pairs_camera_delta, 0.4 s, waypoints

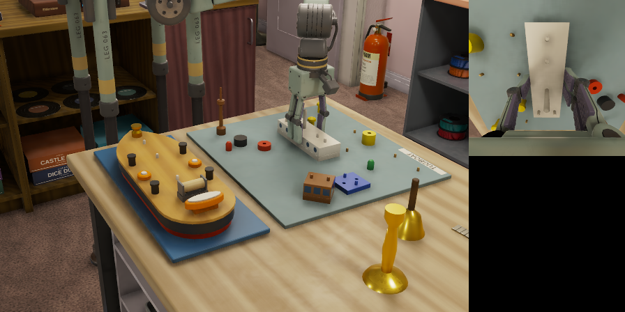R 164 -58 1303, 0 89 46, -89 21 -40, 55. Base. Camera 587, 0 -89 -46

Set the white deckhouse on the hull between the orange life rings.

position x=-5 y=-21 z=-15 rotation rx=+0.0 ry=+3.3 rz=+1.7 grip=-10 | base forward=+0 left=+0 turn_left=+0.0
